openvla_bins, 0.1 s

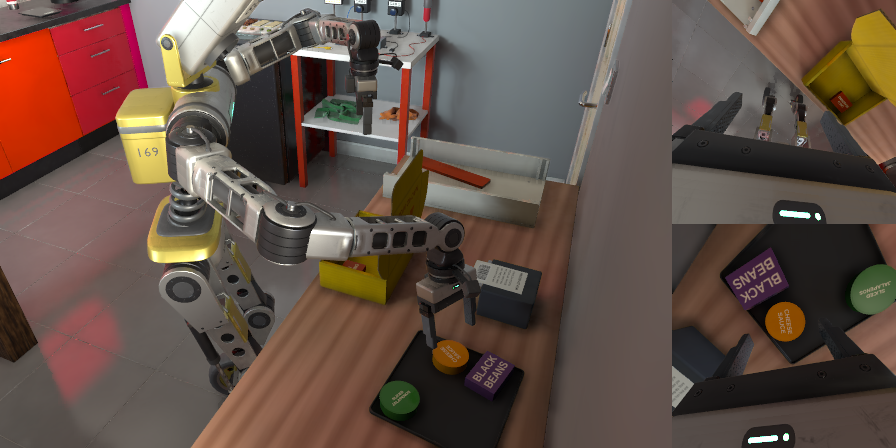R 223 205 1020, 16 91 39, -82 34 -45, 92. L 70 -263 1330, 2 82 57, 10 56 -82, 110. Base. Camera 841, -2 -82 -57

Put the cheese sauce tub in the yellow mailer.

128 130 129 128 128 128 212 128 128 128 128 128 128 255 128 128 128
